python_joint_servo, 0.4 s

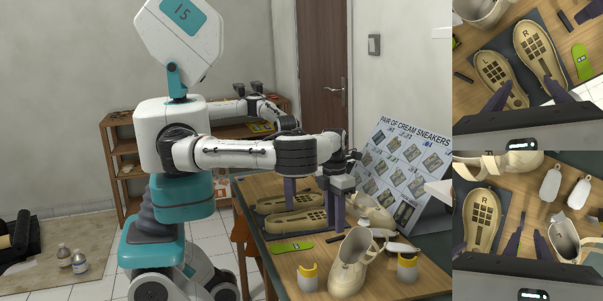R joints 95 42 -103 100 -88 80 -134, 467 -200 75, -1 -1 -100, 20 -98 1, 34. L joints 88 14 -93 101 87 -87 65, 394 -2 85, 1 0 -100, -38 -92 0, 88. Torso joints 257. Base. Camera 83 -1161 635, 9 95 -29, 99 -12 -10
right.servo_j([1.653, 0.739, -1.799, 1.748, -1.538, 1.400, -2.345])
right.gripper.move(0.034)
left.servo_j([1.542, 0.243, -1.628, 1.760, 1.521, -1.512, 1.128])
left.gripper.move(0.088)
torso.move(0.257)
base.move(0.000, 0.000, 0.000)

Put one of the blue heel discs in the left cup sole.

right.servo_j([1.620, 0.659, -1.824, 1.685, -1.557, 1.348, -2.324])
left.servo_j([1.547, 0.515, -1.633, 1.967, 1.521, -1.514, 0.518])
left.gripper.move(0.046)
